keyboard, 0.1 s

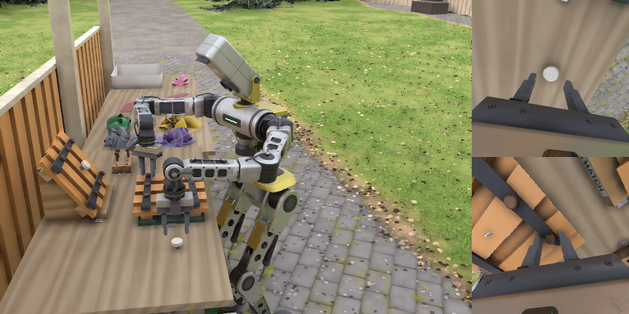R -341 731 1658, -2 100 -3, -93 -1 37, 34. L -182 750 1257, 0 100 0, 99 0 15, 55. Base. Camera 818, 0 37 93, 100 -1 0

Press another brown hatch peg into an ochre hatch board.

R> r9 w1 i1 l1
